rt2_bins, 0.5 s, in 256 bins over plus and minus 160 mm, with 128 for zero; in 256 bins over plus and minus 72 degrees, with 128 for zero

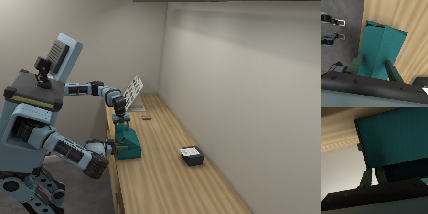R 509 -114 949, 100 -3 -9, 3 100 -2, 16. L 512 14 995, 12 0 -99, 99 -4 12, 64. Base. Camera 262 -1230 1754, 35 84 -41, 94 -33 10

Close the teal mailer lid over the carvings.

0 100 88 148 128 128 128 218 129 128 120 128 107 128 137 128 128 128
